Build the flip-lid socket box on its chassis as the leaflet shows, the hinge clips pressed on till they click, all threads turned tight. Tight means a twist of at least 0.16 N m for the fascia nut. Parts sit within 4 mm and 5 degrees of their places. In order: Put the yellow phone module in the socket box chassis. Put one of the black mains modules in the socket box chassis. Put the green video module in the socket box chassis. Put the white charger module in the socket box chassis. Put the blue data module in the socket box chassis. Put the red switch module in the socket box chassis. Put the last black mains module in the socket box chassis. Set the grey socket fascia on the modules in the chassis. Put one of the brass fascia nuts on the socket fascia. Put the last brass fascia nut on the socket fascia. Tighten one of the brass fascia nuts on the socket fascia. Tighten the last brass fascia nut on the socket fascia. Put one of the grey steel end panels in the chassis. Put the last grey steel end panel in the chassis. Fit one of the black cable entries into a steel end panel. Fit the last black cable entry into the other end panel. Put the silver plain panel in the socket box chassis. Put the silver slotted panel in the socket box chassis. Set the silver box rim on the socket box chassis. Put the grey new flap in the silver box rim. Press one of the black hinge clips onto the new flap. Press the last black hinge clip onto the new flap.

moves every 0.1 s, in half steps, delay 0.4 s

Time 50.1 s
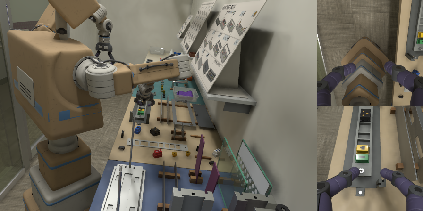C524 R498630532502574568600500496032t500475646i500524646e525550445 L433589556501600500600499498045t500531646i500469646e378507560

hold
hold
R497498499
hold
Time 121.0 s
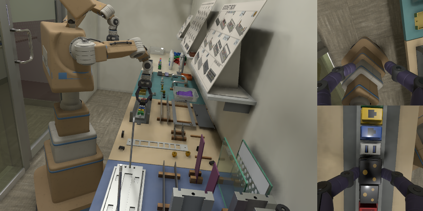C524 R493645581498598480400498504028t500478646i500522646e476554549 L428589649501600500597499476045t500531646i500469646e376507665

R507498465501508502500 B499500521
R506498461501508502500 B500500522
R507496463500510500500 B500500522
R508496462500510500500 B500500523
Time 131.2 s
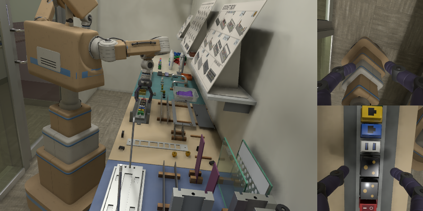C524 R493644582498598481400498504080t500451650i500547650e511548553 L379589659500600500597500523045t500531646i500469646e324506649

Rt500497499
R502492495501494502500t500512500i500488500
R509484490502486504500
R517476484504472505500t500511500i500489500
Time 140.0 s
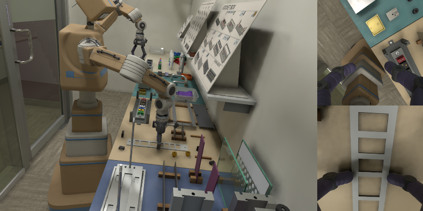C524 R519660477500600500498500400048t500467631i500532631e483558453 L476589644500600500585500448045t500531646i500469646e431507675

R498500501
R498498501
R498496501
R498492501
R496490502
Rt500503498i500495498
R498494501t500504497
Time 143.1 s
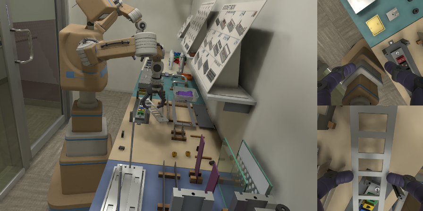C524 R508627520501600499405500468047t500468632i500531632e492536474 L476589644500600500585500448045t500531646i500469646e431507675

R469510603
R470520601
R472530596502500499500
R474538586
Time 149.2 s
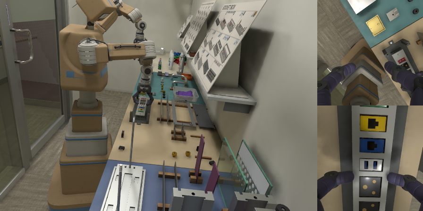C524 R493650576498600493400498503047t500469631i500532632e492554534 L476589644500600500585499448045t500531646i500469646e431507675

hold
R497502499
R497508499
R499510498
R498510496
hold
R498500496500500500500
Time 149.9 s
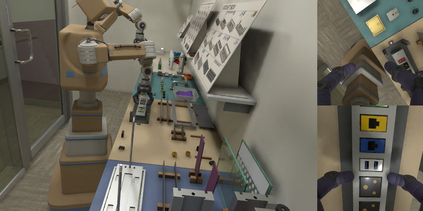C524 R493651576498600493400498503047t500469631i500532632e492554534 L476589644500600500585499448045t500531646i500469646e431507675

R499498498t500518492i500471486
hold
Rt500514494i500477490
Rt500505498i500492498
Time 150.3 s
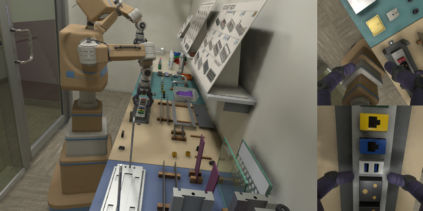C524 R493653576498600493400498503047t500469631i500532633e492556534 L476589644500600500585499448045t500531646i500469646e431507675

Rt500499502i500501502
Rt500497505i500503505
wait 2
Rt500499501
hold
R497496497
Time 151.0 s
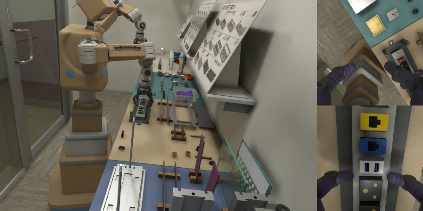C524 R494653576498600493400498503051t500467634i500534635e492555535 L476589644500600500585499448045t500531646i500469646e431507675

R499484498
R499470498
R497464499
R497468497t500499500i500501500
R499478498t500498500
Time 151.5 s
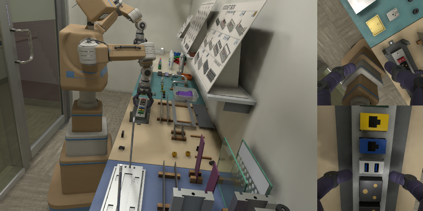C524 R493653576498600493400498503054t500465637i500536637e492556535 L476589644500600500585500448045t500531646i500469646e431507675

hold
hold
hold
Rt500498502i500502501
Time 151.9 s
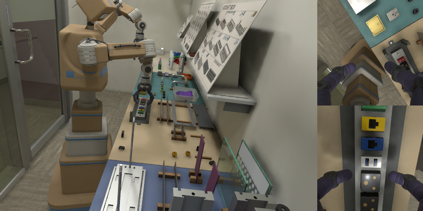C524 R494647576498600493400498503054t500465637i500536637e492552533 L476589644500600500585499448045t500531646i500469646e431507675

Rt500489507i500511506
Rt500476510i500524510
Rt500468507i500530508
Rt500477504i500526504
Ri500516500
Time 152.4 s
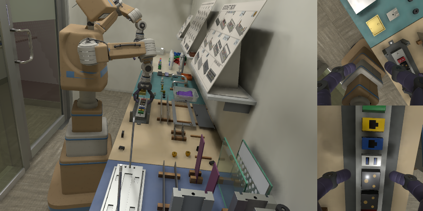C524 R494646576498600493400498503059t500462638i500537638e492551534 L476589644500600500585500448045t500531646i500469646e431507675

Rt500494499
Rt500495499
Rt500497499
hold
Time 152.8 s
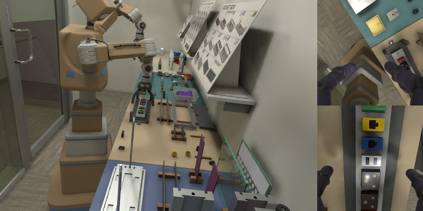C524 R494646576498600493400498503124t500430647i500570647e492551534 L476589644500600500585499448045t500531646i500469646e431507675

R499490492t500513500i500488500
R503478480
R507468469500504500500t500511500i500489500
R508468462499510498500t500507499i500490499
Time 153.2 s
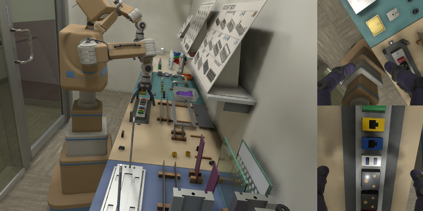C524 R494646576498600493400498503126t500425646i500574647e492551534 L476589644500600500585499448045t500531646i500469646e431507675

R510470455498516496500t500506500i500489500e508468467
R513470443495522493500t500505500i500489500e507460463
R520466427496530491500t500506500i500489500e509460447
R526462410495540487500t500507500i500489500e509458432
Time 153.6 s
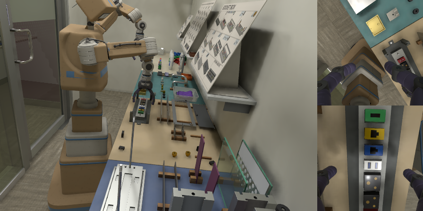C524 R495642572498600493400498505107t500438646i500562647e493548530 L476589644500600500585499448045t500531646i500469646e431507675

R530462397496548484500t500508500i500489500e504456425
R532464392495554483500t500508500i500488500e501460422
R533470394497556482500t500508500i500488500e499472423
R532472398499556481500t500507500i500488500e491468430
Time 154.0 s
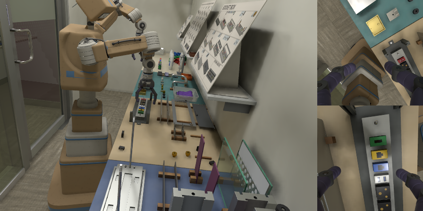C524 R499636559503600491403505523087t500445646i500549647e495541520 L476589644500600500585499448045t500531646i500469646e431507675

R529478411499550481500t500507500i500488500e489472440
R523482428500542485500t500509500i500494500e491484452
R520488442501534487500t500512500i500495500
R519490445501532487500t500512500
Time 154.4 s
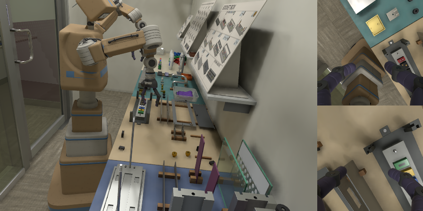C524 R506629537511598486421517558063t500455646i500535647e496533503 L476589644500600500585499448045t500531646i500469646e431507675

R522490437502536484500t500502500i500494499
R529488422503546480500t500510497i500482494
R535490406505554476500t500504499i500496499
R541494399508558473500t500511498i500490497e480510428
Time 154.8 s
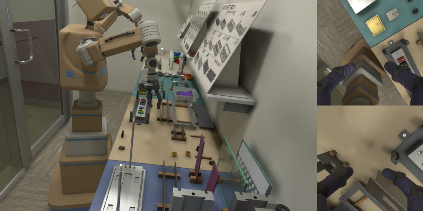C524 R511626522517597483444524579043t500467646i500527647e493528492 L476589644500600500585499448045t500531646i500469646e431507675

R545498398508558471500t500499502i500510503e479514431
R549504396510558470500t500498501e477522434
R551510402512554471500e477534434
R555518407512550471500e483548442
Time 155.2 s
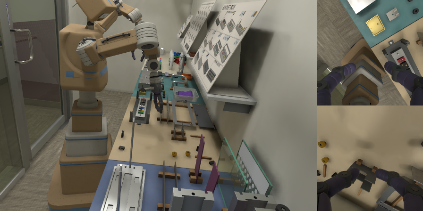C524 R518624505525595479478527594024t500475645i500516644e491529479 L476589644500600500585499448045t500531646i500469646e431507675

R557530412510546472500
R561542421511544474500e491562461
R557548434512538476500e494570468
R550548454510528481500e502566484
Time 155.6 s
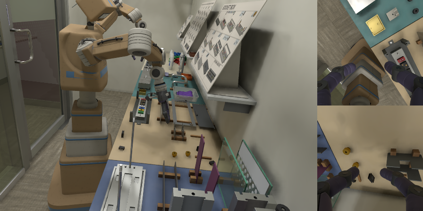C524 R529626483534591474522519596033t500474646i500524647e486534464 L476589644500600500585500448045t500531646i500469646e431507675

R540544471505518485500e507558495
R530538484503510490500
R525534492
R525534498
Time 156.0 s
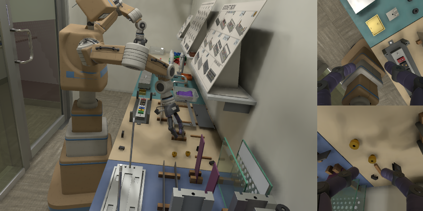C524 R542636467540587470552505585034t500474646i500525647e483546454 L476589644500600500585500448045t500531646i500469646e431507675

R517526500
R507512501
R501498502501500497500
hold
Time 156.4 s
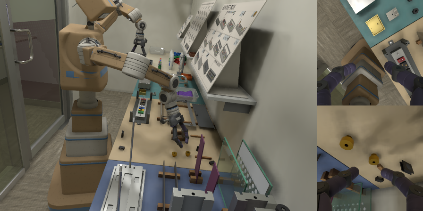C524 R549645463542585469558501581034t500474646i500525647e484555455 L476589644500600500585500448045t500531646i500469646e431507675

hold
hold
hold
R496496506
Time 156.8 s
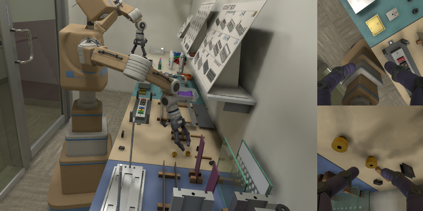C524 R551647463543585469558500581034t500474646i500525647e486557456 L476589644500600500585500448045t500531646i500469646e431507675

hold
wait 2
R502506499500502500500
R507514495500504500500
R510522494500504500500
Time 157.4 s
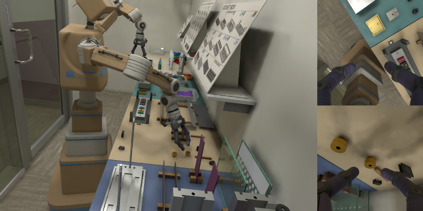C524 R551647464543585470558500581034t500474646i500525647e486557456 L476589644500600500585500448045t500531646i500469646e431507675

R510524494498504501500
R510520494
R507516495
R503506497
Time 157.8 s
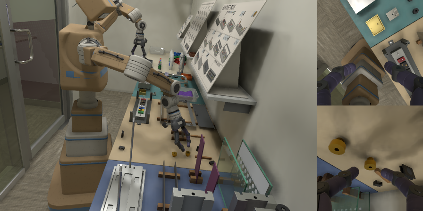C524 R552649463542585469559500580034t500474646i500525647e486558457 L476589644500600500585500448045t500531646i500469646e431507675

hold
R498496501
Rt500505500i500494500
Rt500511500i500488500
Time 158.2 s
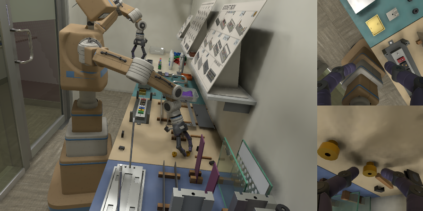C524 R554654462541585467561501579034t500474646i500525647e488562460 L476589644500600500585500448045t500531646i500469646e431507675

Rt500511500
Rt500502500i500495499
Rt500507497i500488495
Rt500513494i500479490
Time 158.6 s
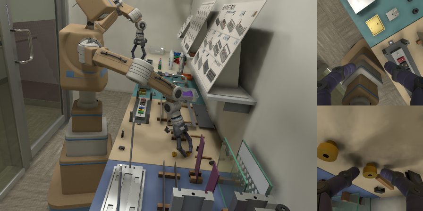C524 R555655461541585468561501579030t500476646i500523647e488562460 L476589644500600500585500448045t500531646i500469646e431507675

Rt500517492i500476488
Ri500477489
Rt500517493i500477489
Ri500476489
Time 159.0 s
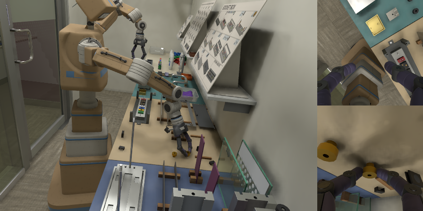C524 R555655461541585468561501579018t500482646i500516646e488562460 L476589644500600500585500448045t500531646i500469646e431507675

hold
R496494502
R496478502
R491460504
R471446514500498500500
R450440527500492504500
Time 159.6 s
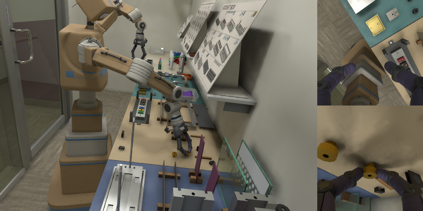C524 R555655461541585468561501579016t500483645i500516646e488562460 L476589644500600500585500448045t500531646i500469646e431507675

R437438547500480511500e484460483
R432442566500470515500
R434450583499462520500
R440462591499460520500
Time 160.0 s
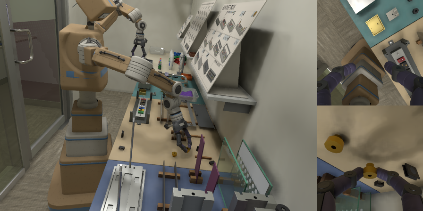C524 R552649463542585468560500580016t500483645i500516646e486559457 L476589644500600500585500448045t500531646i500469646e431507675

R444470601499456520500
R447474603500452522500e522464539
R450478606502448521500e522458545
R453482608503444518500e521470541
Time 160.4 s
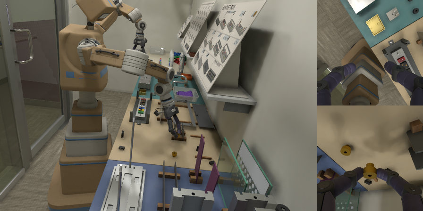C524 R539637475540589476543505590016t500483645i500516646e483551454 L476589644500600500585500448045t500531646i500469646e431507675

R455488607504444516500e521484541
R456490609506442515500e521490541
R460492609507440512500e521492546
R461494606508440510500e520500544
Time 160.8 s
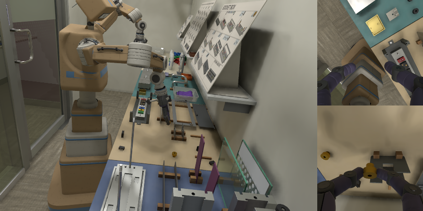C524 R529632497533594489509508599016t500483645i500516646e487544460 L476589644500600500585500448045t500531646i500469646e431507675

R467496593509448507500e518514534
R471498577509458505500e515514533
R477498561508466503500
R481498553507470501500
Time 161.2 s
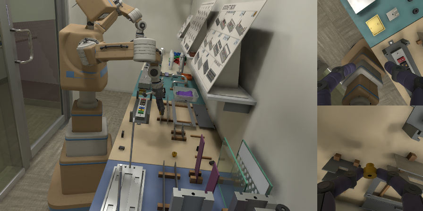C524 R520630519525597504468504594016t500483645i500516646e491541469 L476589644500600500585500448045t500531646i500469646e431507675

R478498563509466501500
R476500579511458500500
R472502596512450497500
R467504606514446497500
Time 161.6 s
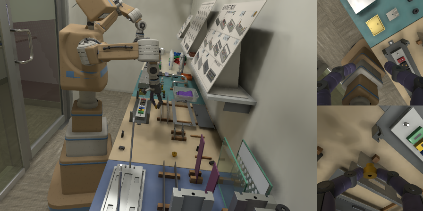C524 R514630537518597517439498579016t500483645i500516646e494543476 L476589644500600500585500448045t500531646i500469646e431507675

R466506607515448494500e513516559
R467508606517448493500e510518563
R468508608519452492500e507524566
R470510607518456491500
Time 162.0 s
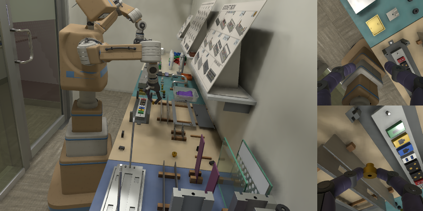C524 R509631553512595528418493557016t500483645i500516646e497545484 L476589644500600500585500448045t500531646i500469646e431507675

R470514607517458489500
R472514602517464489500
R477514587514472492500
R482514568510482494500
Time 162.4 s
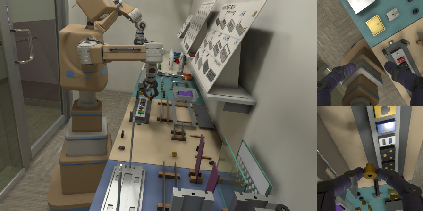C524 R503633576503591541403493523016t500483645i500516646e500549497 L476589644500600500585500448045t500531646i500469646e431507675

R487514553507490495500
R486518546504494498500
R488520539502498499500
R490520534
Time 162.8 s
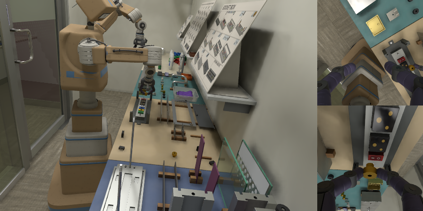C524 R497636598496587550400498495016t500483645i500516646e499555512 L476589644500600500585500448045t500531646i500469646e431507675

R495512519
hold
hold
R498496496
